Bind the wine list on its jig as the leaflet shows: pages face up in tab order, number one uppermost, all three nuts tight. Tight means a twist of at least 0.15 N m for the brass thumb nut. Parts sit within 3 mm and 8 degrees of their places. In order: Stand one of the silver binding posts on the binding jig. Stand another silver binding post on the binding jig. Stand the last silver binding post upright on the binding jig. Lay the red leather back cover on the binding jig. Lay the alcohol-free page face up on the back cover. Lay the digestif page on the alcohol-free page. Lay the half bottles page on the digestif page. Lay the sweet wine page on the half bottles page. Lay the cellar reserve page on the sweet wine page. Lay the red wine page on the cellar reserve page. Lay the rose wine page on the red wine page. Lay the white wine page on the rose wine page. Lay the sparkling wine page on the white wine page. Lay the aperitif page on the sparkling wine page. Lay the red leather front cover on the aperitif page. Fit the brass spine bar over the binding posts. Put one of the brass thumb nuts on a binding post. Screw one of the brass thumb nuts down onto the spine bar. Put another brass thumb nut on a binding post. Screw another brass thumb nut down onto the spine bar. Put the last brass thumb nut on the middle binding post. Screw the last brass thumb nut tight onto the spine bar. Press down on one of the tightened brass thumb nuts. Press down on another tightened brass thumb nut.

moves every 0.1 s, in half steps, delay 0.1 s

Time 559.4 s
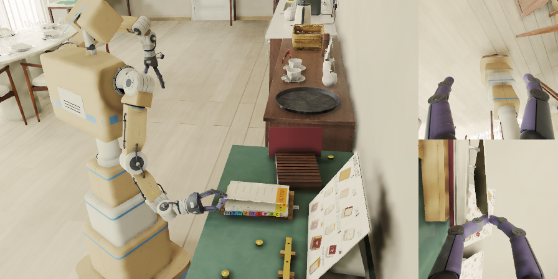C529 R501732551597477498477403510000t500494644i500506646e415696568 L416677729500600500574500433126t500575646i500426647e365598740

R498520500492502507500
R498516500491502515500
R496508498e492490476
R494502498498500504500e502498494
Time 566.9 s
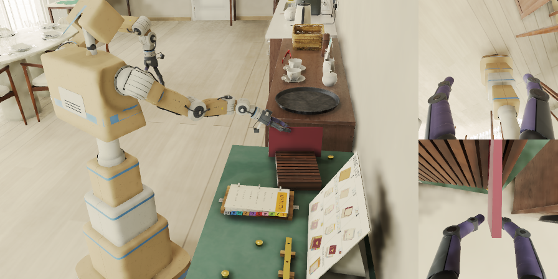C529 R579713653587547487510509599011t500486646i500514647e471672632 L416676729500600500574500433126t500575646i500426647e365598740

Rt500506500i500495500
Rt500501499i500498499
Rt500509495i500484492
Rt500518490i500471483
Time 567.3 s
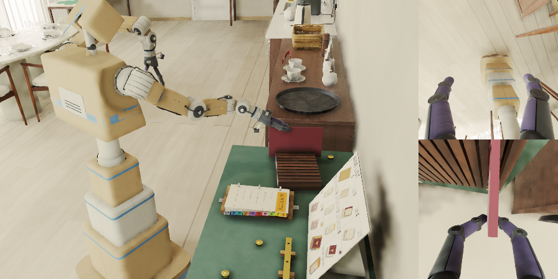C529 R579713653587547487510509599003t500491647i500510648e471672632 L416676729500600500574500433126t500575646i500426647e365598740

Rt500524486i500465477
hold
Rt500524486
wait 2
R496480498
R496454500
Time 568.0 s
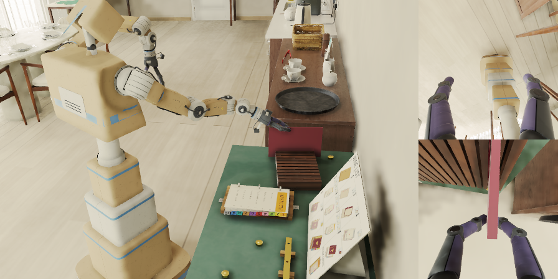C529 R579713653587547487510509599000t500492645i500508646e471672632 L416676729500600500574500433126t500575646i500426647e365598740

R494436502499500492500
R492432503498498478500
R494436498497496464500
R494446494495496454500
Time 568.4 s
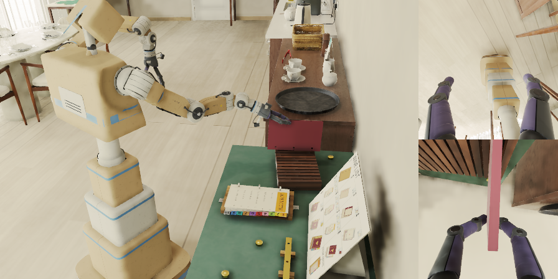C529 R579703654590541488510508599000t500492645i500508646e469674631 L416676729500600500574500433126t500575646i500426647e365598740

R486458477503498456500
R475468454516498467500
R465480428527496480500
R459492409535496485500
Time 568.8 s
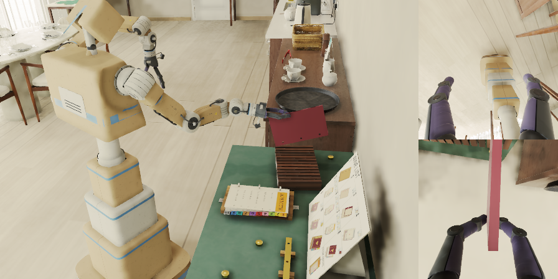C529 R577694649598515490509502600000t500492645i500508646e463685623 L416677729500600500574500433126t500575646i500426647e365598740

R454498397539494487500
R452498397541494487500e437542406
R450502395541494487500
R451504399541494489500
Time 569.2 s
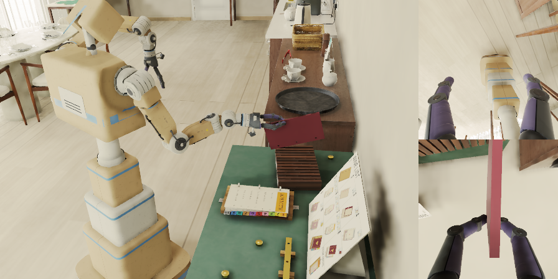C529 R567693629600509498504474596000t500492645i500508646e450697602 L416676729500600500574500433126t500575646i500426647e365598740

R451506401539492491500
R448508397541492491500
R449512401539490491500
R445516400540490493500
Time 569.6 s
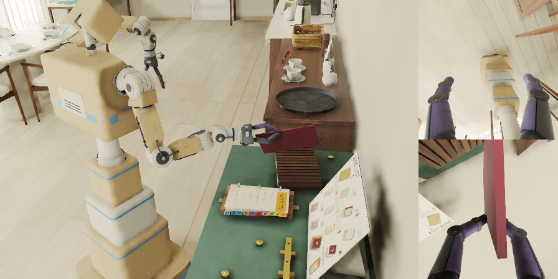C529 R557695607600502505497447585000t500492645i500508646e436699581 L416676729500600500574500433126t500575646i500426647e365598740

R445518402540490493500
R445520406540490495500
R445522406540488495500
R445522406540488495500
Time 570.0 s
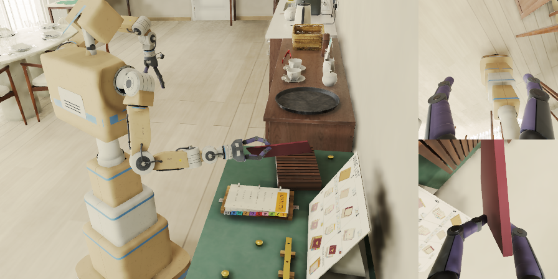C529 R546700587599496512489425565000t500492645i500508646e421695565 L416676729500600500574500433126t500575646i500426647e365598740

R445522406540488497500
R445522404540486497500
R445522406538486499500
R447522410536488499500
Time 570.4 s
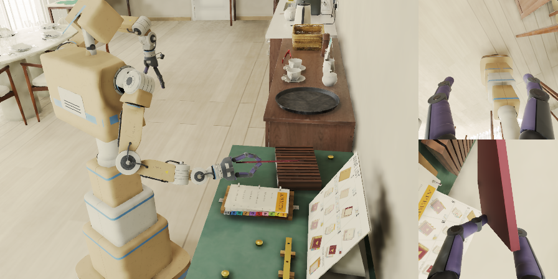C529 R534705567598490519483410540000t500493645i500509646e412689556 L416676729500600500574500433126t500575646i500426647e365598740

R452528419534488500500t500522487i500465476
R461536435530488500500
R473542454522492498500
R486542477
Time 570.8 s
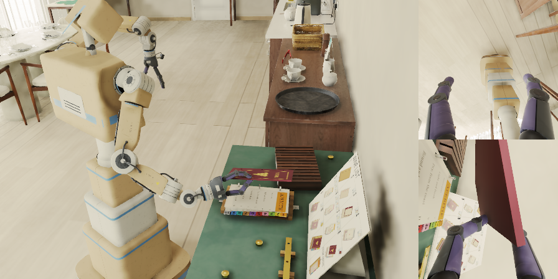C529 R524712549596485525481403514000t500493645i500509646e412686552 L416676729500600500574500433126t500575646i500426647e365598740

R493534492
R498514498500500500500
hold
hold
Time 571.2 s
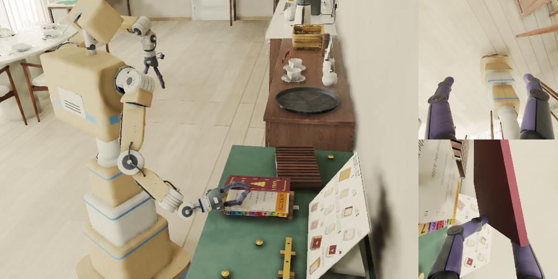C529 R522719546595483526480403510000t500493645i500509646e417687553 L416677729500600500574500433126t500575646i500426647e365598740

R496496502
hold
R498496500502500498500
Rt500521488
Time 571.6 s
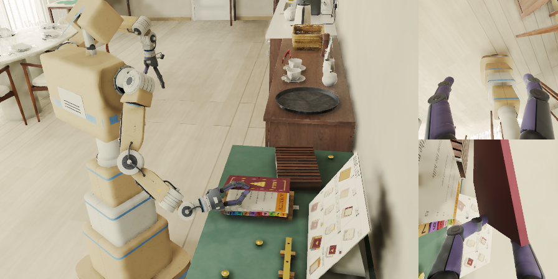C529 R522719546595484526480402510000t500493645i500509646e416687553 L416676729500600500574500433126t500575646i500426647e365598740

hold
hold
hold
hold
R498498504
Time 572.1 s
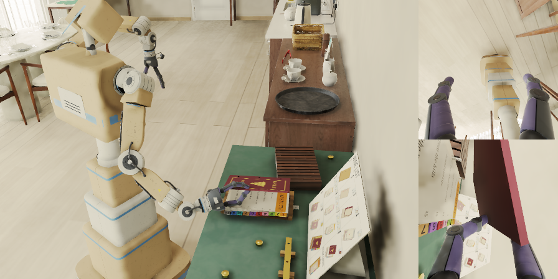C529 R522719546595483526480403510000t500493645i500509646e417688553 L416677729500600500574500433126t500575646i500426647e365598740

hold
R498498502
hold
hold
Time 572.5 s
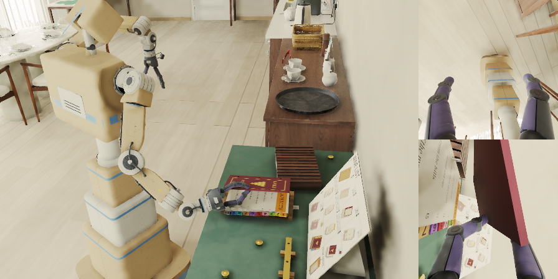C529 R522720547595483526480403510000t500493645i500509646e417688553 L416677729500600500574500433126t500575646i500426647e365598740

R496512502498502502500
R494528504496504504500
R494528504
R496518502498502500500
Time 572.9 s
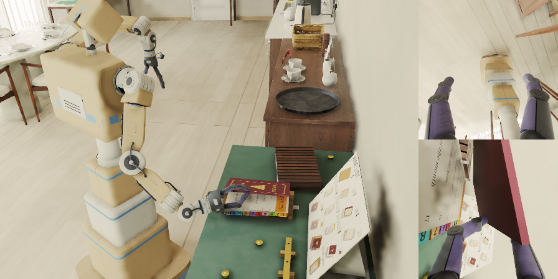C529 R522724547596485524482402512000t500493645i500509646e418688554 L416677729500600500574500433126t500575646i500426647e365598740

R498512500498500500500
R498510500
hold
hold
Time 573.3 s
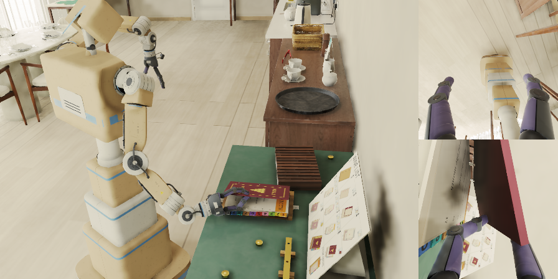C529 R522727547596486524482402513000t500493645i500509646e420689555 L416676729500600500574500433126t500575646i500426647e365598740

hold
R496496500500500500500t500511495i500480490
Rt500501500i500499500
Rt500498500i500502500
Rt500496500i500504500
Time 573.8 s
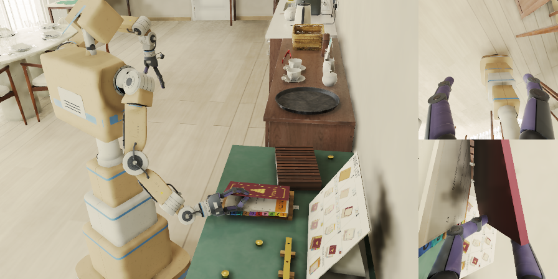C529 R522727547596486525483402513001t500492645i500510647e420689555 L416677729500600500574500433126t500575646i500426647e365598740

hold
hold
Rt500499500
Ri500500499
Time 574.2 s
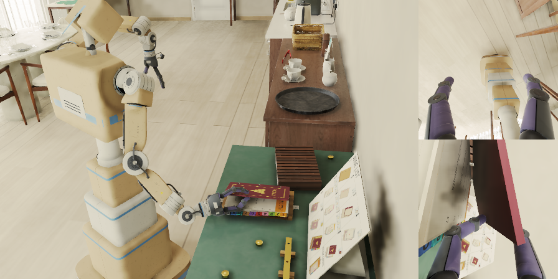C529 R522727547596486524483402513009t500488645i500513647e420689555 L416677729500600500574500433126t500575646i500426647e365598740

Rt500500499
hold
R500498500498500506500
R500502500495500520500
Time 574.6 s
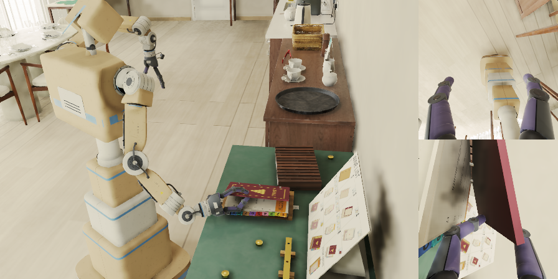C529 R522727547596486524483402513010t500487645i500513646e420689555 L416677729500600500574500433126t500575646i500426647e365598740

R500504500492500529500
R500504502490500533500
R502504502491500535500
R502504502491500535500t500501500
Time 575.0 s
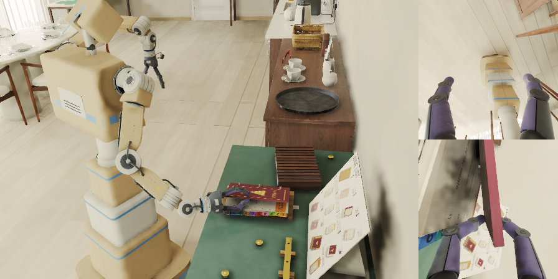C529 R523729548597505525501402518010t500487644i500513646e414685550 L416676729500600500574500433126t500575646i500426647e365598740

R502504502492500533500
R502504502492500533500
R502504498492500531500
R500502494492500527500
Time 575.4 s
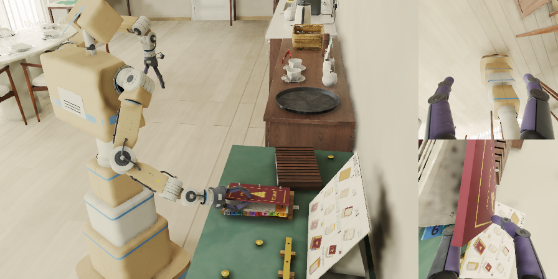C529 R523732548592531523525406524009t500487645i500513646e412679544 L416677729500600500574500433126t500575646i500426647e365598740

R497504486495500516500
R494506476499500508500t500502500
R486500473
R476486474
